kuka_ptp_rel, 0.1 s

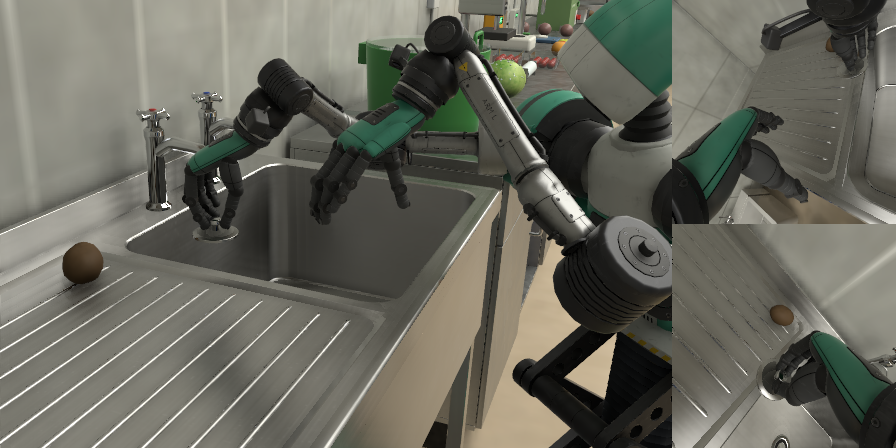R joints 99 33 -60 79 45 -101 60, 675 -212 991, -1 0 -100, 88 -47 -1, 13, tips 15 31 124, 21 60 126, 4 58 125, -12 53 122, -28 55 109. L joints 103 13 -53 97 51 -115 63, 531 -14 1066, 0 0 -100, -100 0 0, 96, tips 15 12 123, 21 -106 124, 4 -106 125, -13 -107 122, -28 -104 102. Torso joints 150. Camera 896 772 1373, -36 -86 -36, -93 38 3

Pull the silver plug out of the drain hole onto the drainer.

R: PTP_REL {A1 0.84, A2 -3.99, A3 -0.72, A4 -6.29, A5 -1.10, A6 2.33, A7 -1.04}
R: GRIP(0.0)
